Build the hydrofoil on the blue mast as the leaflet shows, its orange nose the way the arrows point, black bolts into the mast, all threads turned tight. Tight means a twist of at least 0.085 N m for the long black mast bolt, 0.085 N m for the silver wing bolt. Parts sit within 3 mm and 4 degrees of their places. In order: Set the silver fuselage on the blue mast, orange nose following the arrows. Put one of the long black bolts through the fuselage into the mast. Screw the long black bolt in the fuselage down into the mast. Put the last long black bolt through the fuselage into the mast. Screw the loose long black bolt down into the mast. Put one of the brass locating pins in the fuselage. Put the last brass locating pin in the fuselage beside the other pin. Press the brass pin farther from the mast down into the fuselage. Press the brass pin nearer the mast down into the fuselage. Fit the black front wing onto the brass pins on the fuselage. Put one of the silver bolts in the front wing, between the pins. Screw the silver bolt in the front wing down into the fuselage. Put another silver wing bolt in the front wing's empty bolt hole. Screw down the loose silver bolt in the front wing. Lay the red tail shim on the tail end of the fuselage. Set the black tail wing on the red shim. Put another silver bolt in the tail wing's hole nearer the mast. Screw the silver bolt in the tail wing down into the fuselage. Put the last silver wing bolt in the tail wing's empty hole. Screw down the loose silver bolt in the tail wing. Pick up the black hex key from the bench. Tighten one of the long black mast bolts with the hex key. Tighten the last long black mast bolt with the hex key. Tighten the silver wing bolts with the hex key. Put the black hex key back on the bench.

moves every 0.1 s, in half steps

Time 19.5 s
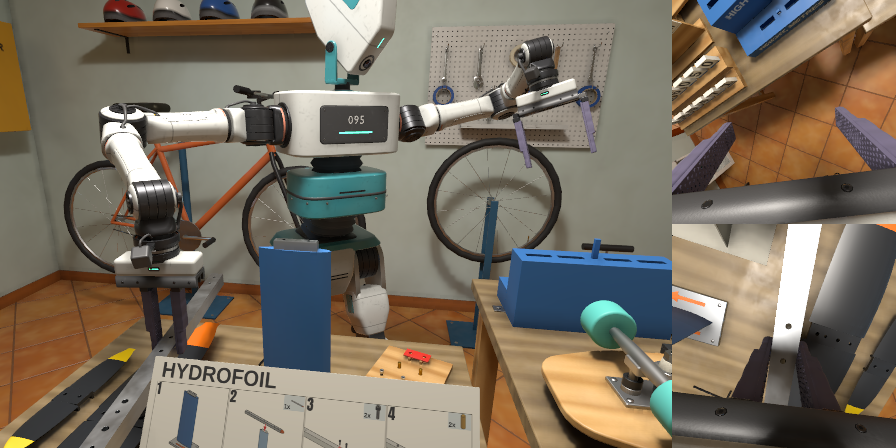C516 R428599406500600500400500498030e390510467 L636529499522594474419533548128e630495586

R481388478500474500500
R488386482498472501500
R503390488498468501500
R518400497498464499500
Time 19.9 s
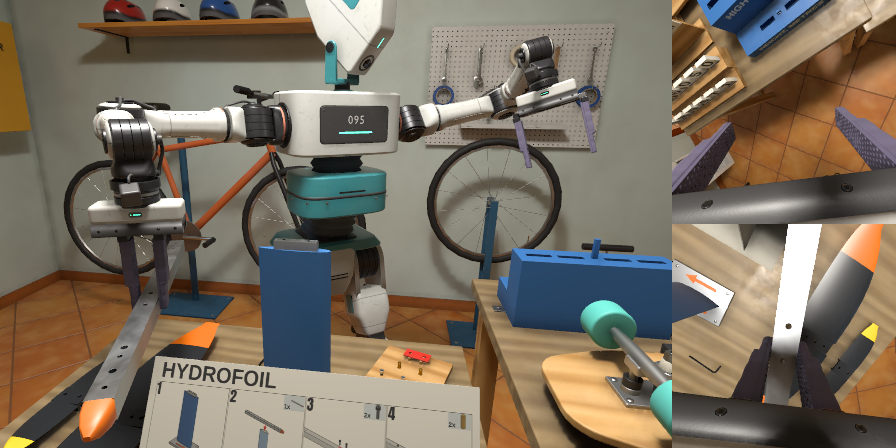C516 R425576402500600500403500475030e389507468 L636529499522594474419533548128e630495586

R532412503500464500500
R539420509500466500500e513476489
R548430513500464500500e513478489
R551436518498464499500e513480489
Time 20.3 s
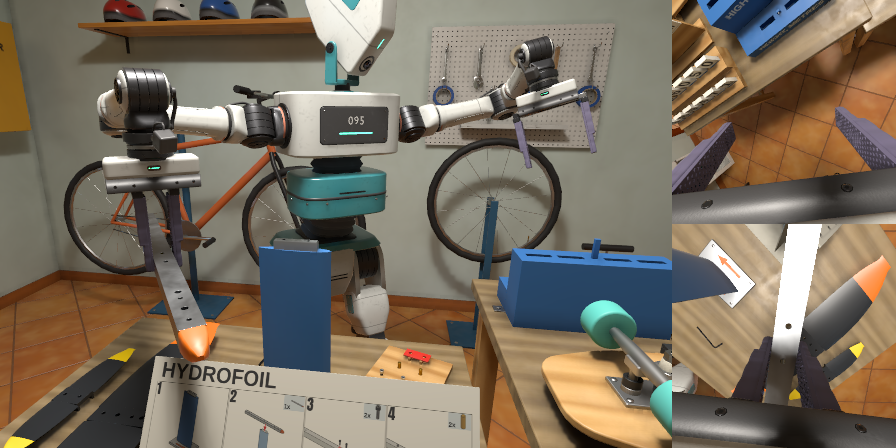C516 R433560404500600500414500448030e392503465 L636529499522594474419533548128e630495586

R556444522498464499500e516480486
R556448524500464500500e519480485
R558452524500462500500e521478483
R559456525500464500500e524480482
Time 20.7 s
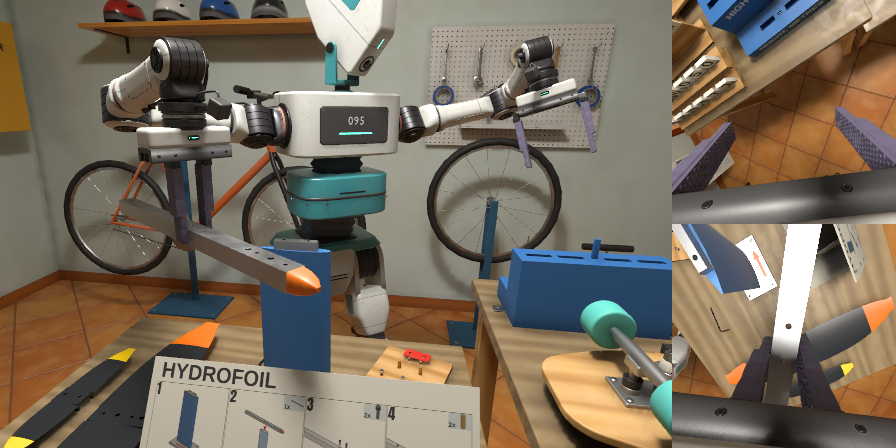C516 R445550408500600500433500426030e395499462 L636529499522594474419533548128e630495586

R559460527500464500500e523480484
R557466526500464500500e526480482
R558470524500464500500e525480484
R559478527500464500500e528482483
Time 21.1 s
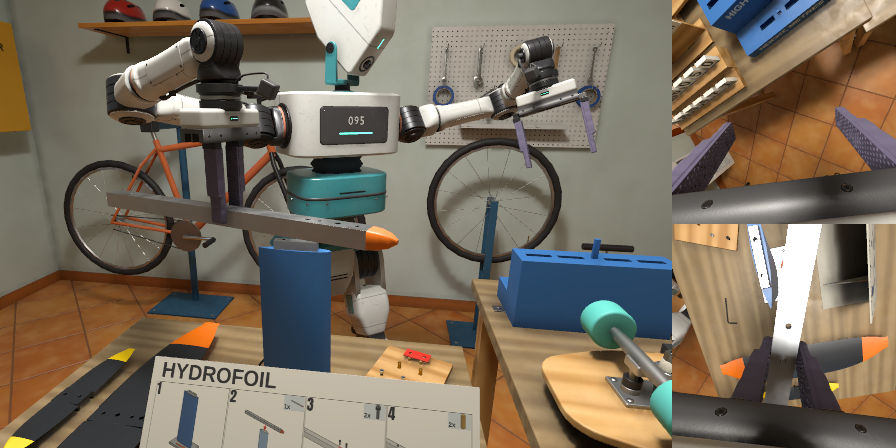C516 R458544414500600500457500410030e400495459 L636529499522594474419533548128e630495586

R559486527500464500500e528486483
R558494529500464500500e528488483
R557502526500466500500e528492483
R554508523500468500500e530490483
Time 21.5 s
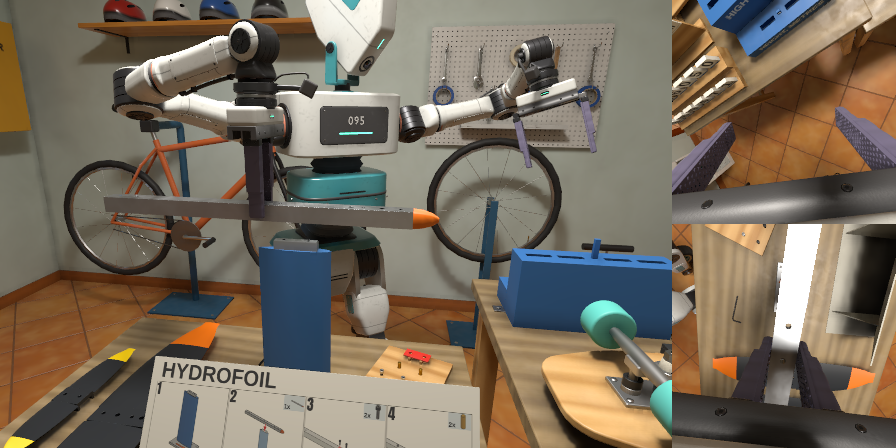C516 R470544419500600500484500401030e406493455 L636529499522594474419533548128e630495586

R539508517502478501500
R522502510500488500500
R507496504
hold
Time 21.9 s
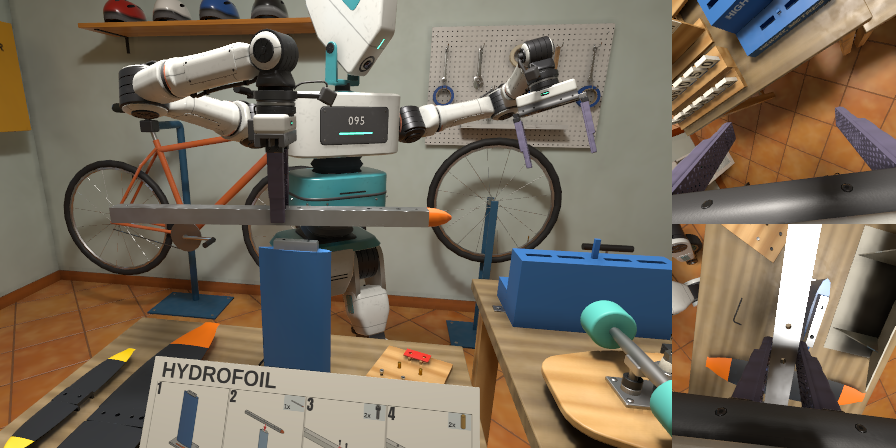C516 R476546422501600500496500400030e409493454 L636529499522594474419533548128e630495586

hold
R499492502499500502500
R500492500
R507494490499500502500
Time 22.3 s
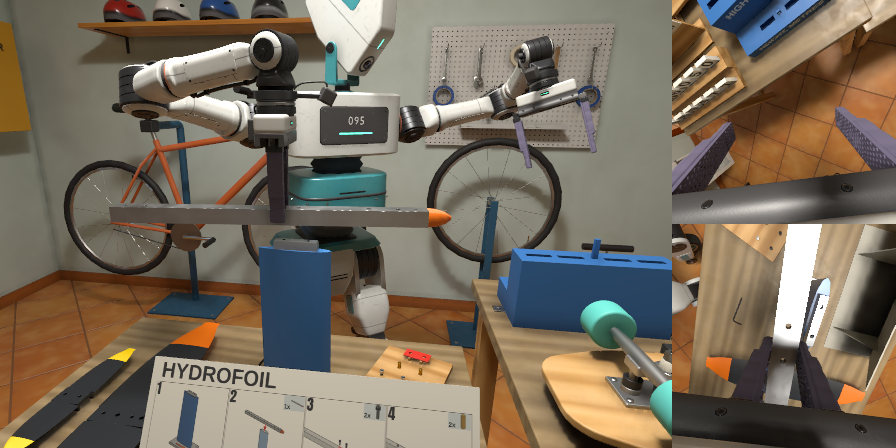C516 R476546422500600500495500400030e409493453 L636529499522594474419533548128e630495586

R513496477
R518500464501502504500
R520502460
R517504469
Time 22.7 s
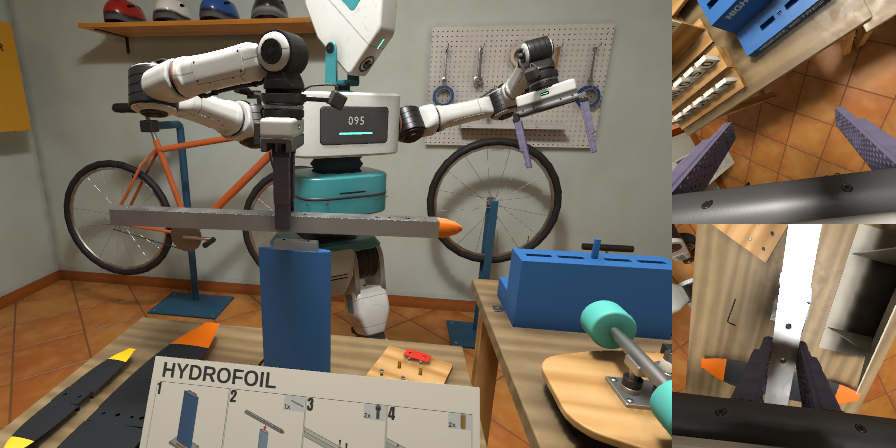C516 R480548415498600501494501400030e416492450 L636529499522594474419533548128e630495586

R509506484
R502504494
R500498500
R500494500499500502500
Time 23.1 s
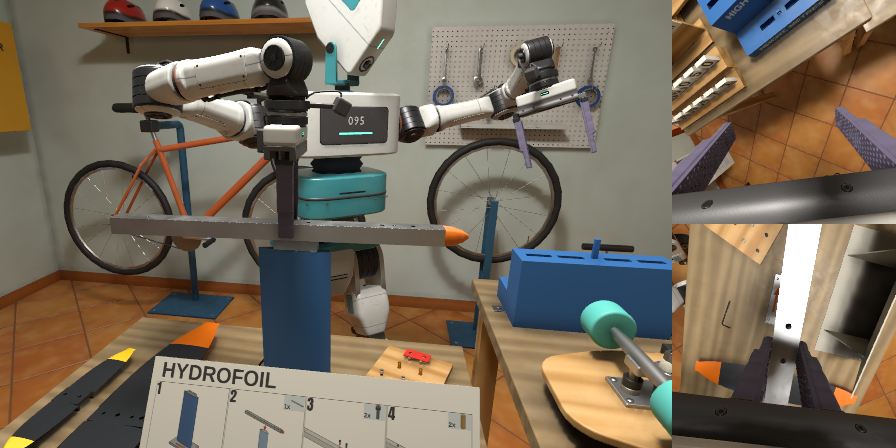C516 R481550412498600500494500400030e417493449 L636529499522594474419533548128e630495586

hold
hold
hold
hold
R501492504
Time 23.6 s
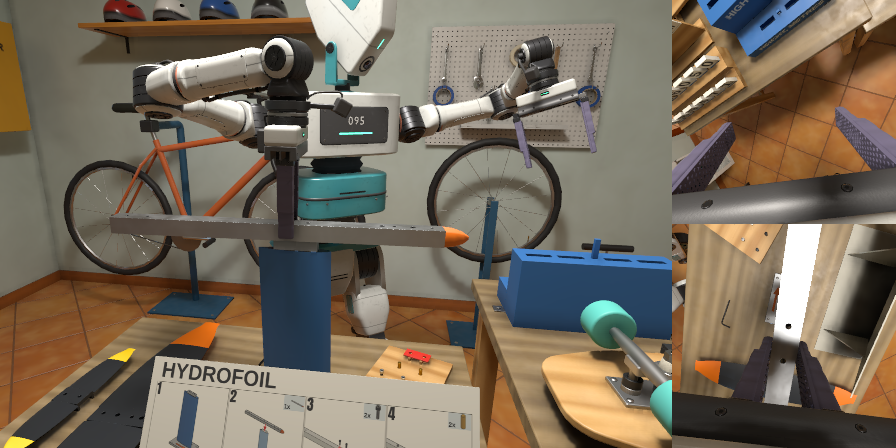C516 R481550412498600500494500400030e418493449 L636529499522594474419533548128e630495586

hold
R499490504
hold
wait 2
R502494501
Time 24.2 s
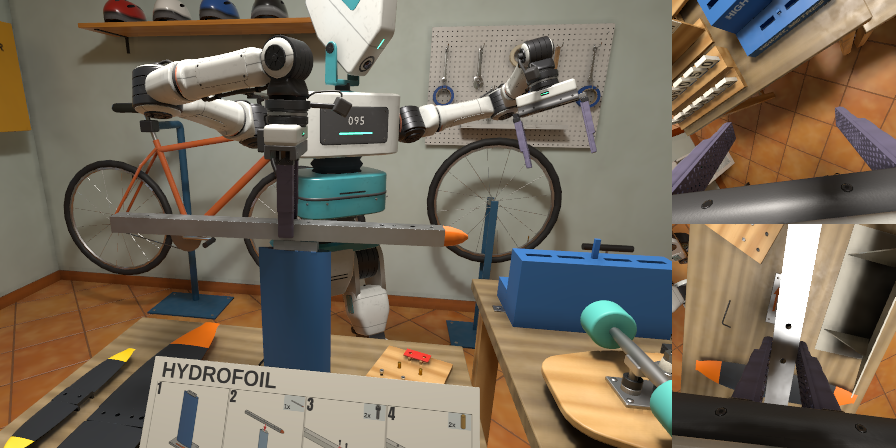C516 R481550412498600500494500400030e417493449 L636529499522594474419533548128e630495586

R502498501
R500502500500500500500
R500504500
R500506500
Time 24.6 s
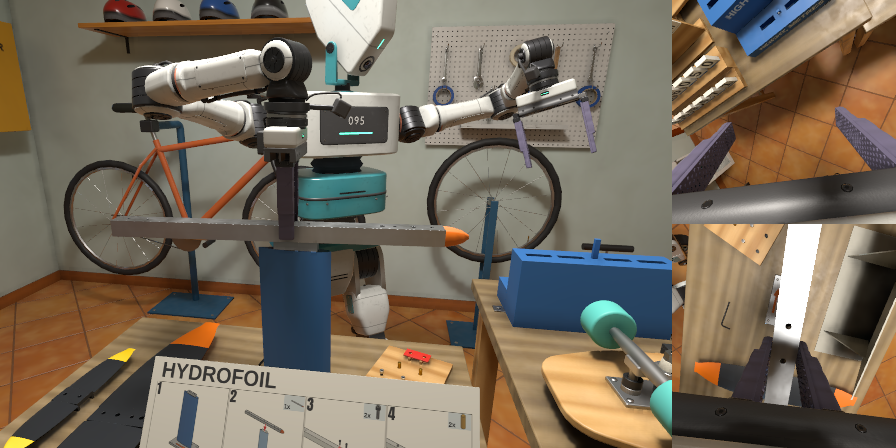C516 R481551412499600500494500400030e417493449 L636529499522594474419533548128e630495586

R500510500
R500514500
R500518500
R500522500
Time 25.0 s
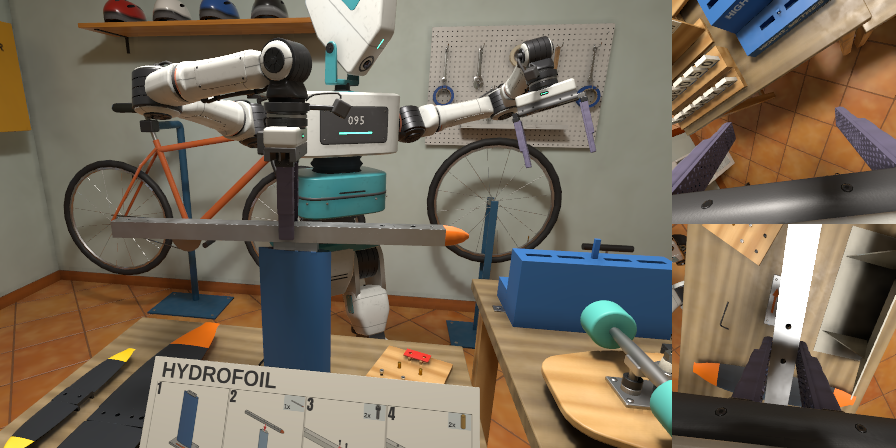C516 R481551412499600499494499400030e417493449 L636529500522594473419533548128e630495586

R501496498500500500500
R500496500502500501500
hold
R500496500499500502500
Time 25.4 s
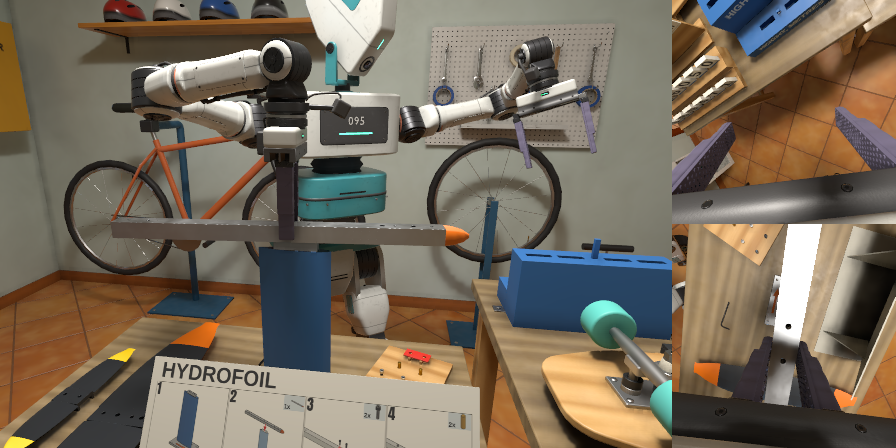C516 R481551412499600500494500400030e417494449 L636529499522594474419533548128e630495586

hold
hold
hold
R499496502
R499498502
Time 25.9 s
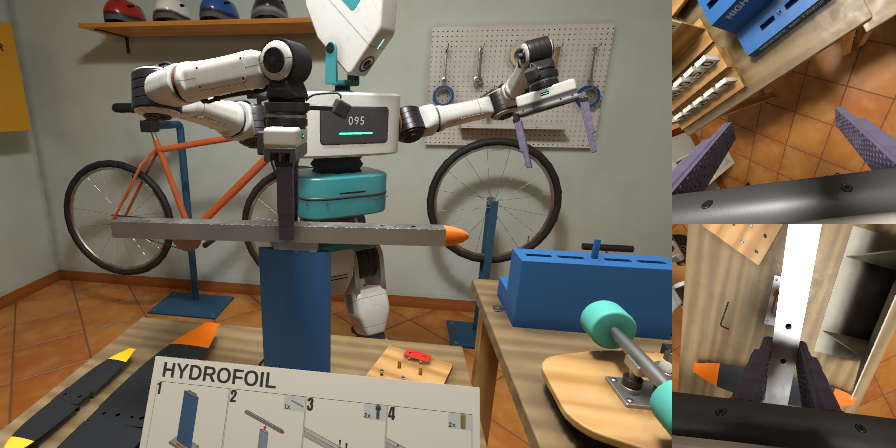C516 R481551412499600499494499400030e417494449 L636529499522594474419533548128e630495586

R500498500501500502500
hold
R500500500
R498500499
R498498501
hold
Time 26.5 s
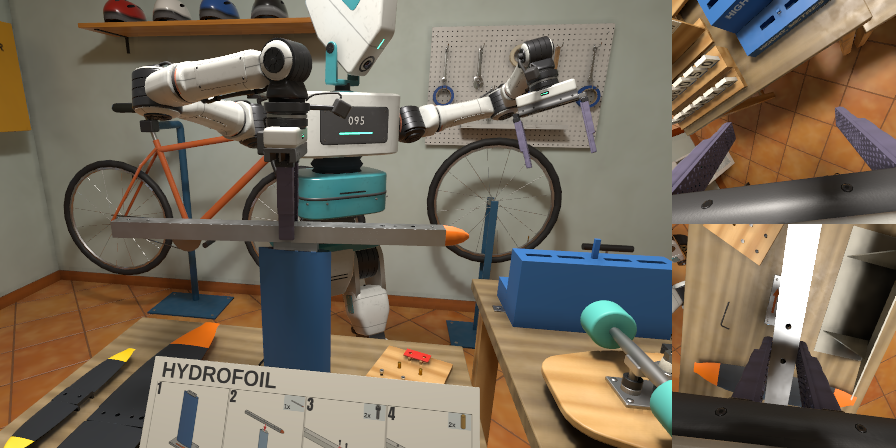C516 R481551412499600500494500400030e417494449 L636529499522594474419533548128e630495586

R497500503
R499498504
hold
R501498502
hold
R504498501
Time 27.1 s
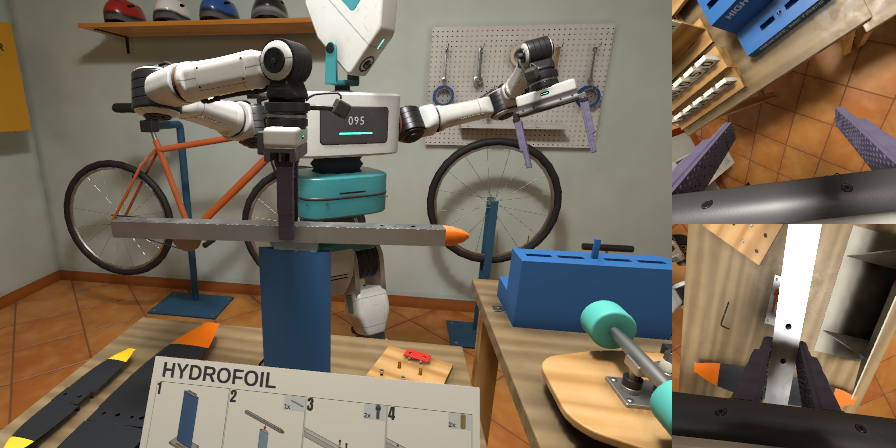C516 R481551412499600499494499400030e417494449 L636529499522594474419533548128e630495586

R504498499
hold
R501498496
hold
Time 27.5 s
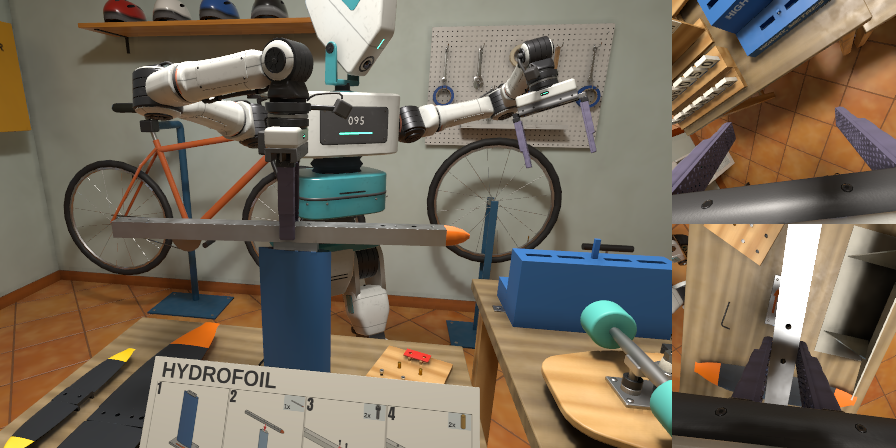C516 R481551412499600500495500400030e418494449 L636529499522594474419533548128e630495586

R499498496
R497498495
R495498496
R492498498
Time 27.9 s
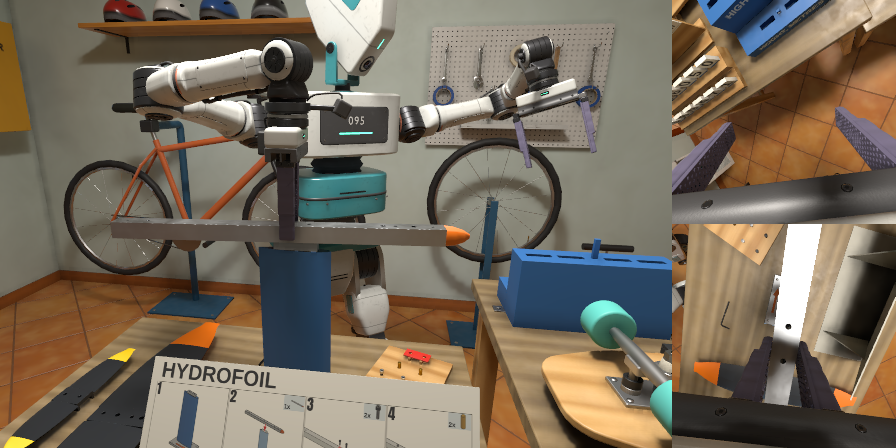C516 R481551412499600500495500400030e418494449 L636529499522594474419533548128e630495586

R494496500
R495498503
R496498505
R498498508
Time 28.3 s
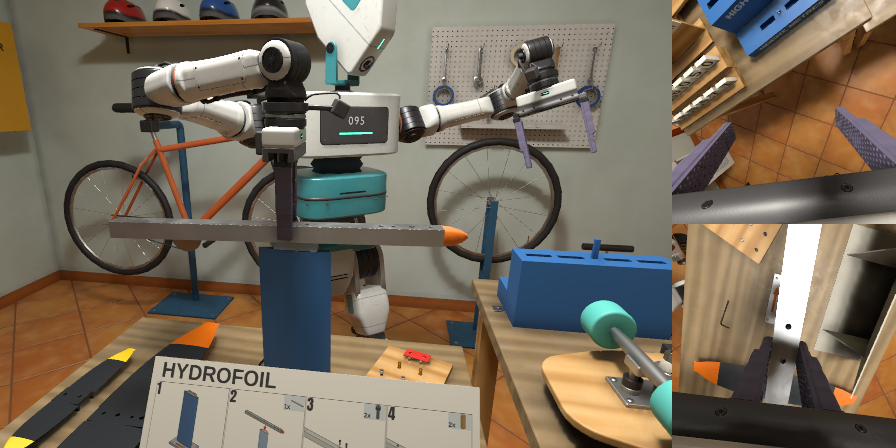C516 R480551412499600500494500400030e417494449 L636529499522594474419533548128e630495586

R502498509
R504498507
R505498504
R506498502
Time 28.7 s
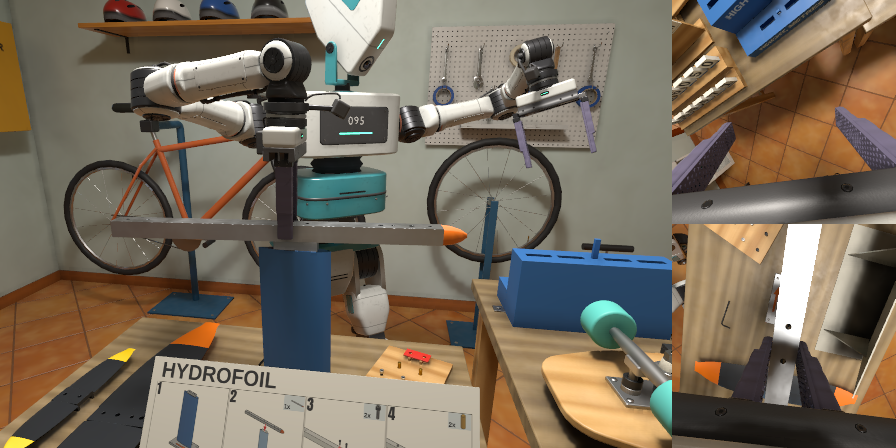C516 R480551413499600500494500400030e417494449 L636529499522594474419533548128e630495586

R508498502
R506498500
R505498497
R505498497
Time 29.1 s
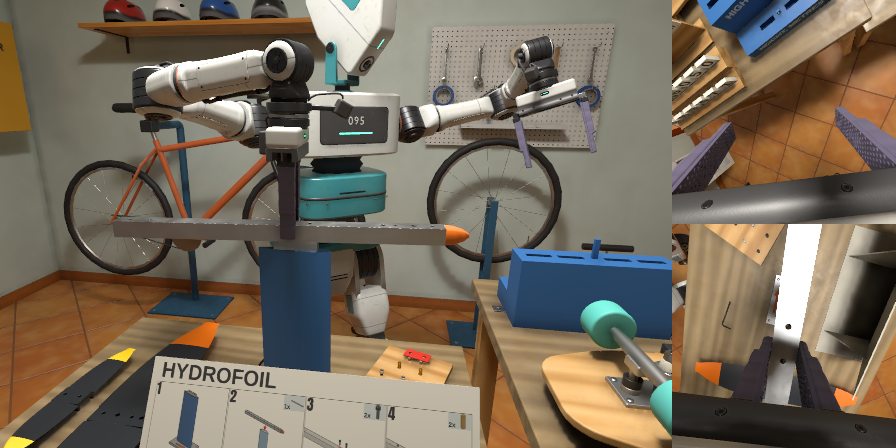C516 R481551413498600500495500400030e418494449 L636529499522594474419533548128e630495586

R503498497
R500498494
hold
hold
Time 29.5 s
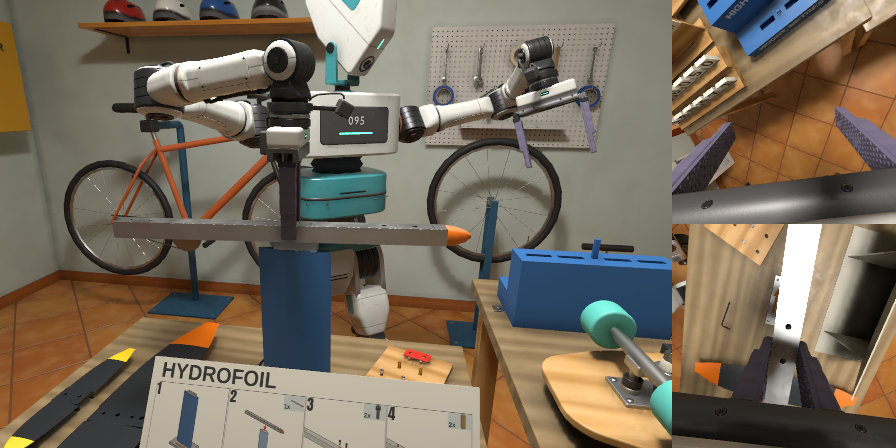C516 R482551412498600500495500400030e418494449 L636529500522594474419533548128e630495586

R499498498
R497498495
R498498493
R497498495
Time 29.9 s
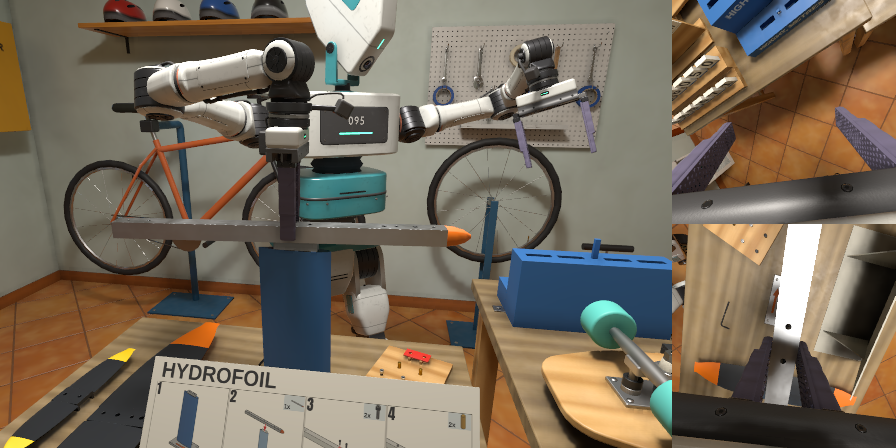C516 R482551411498600500494500400030e418494449 L636529499522594474419533548128e630495586

R496498499
R496496499
R494498498
R494498500
hold
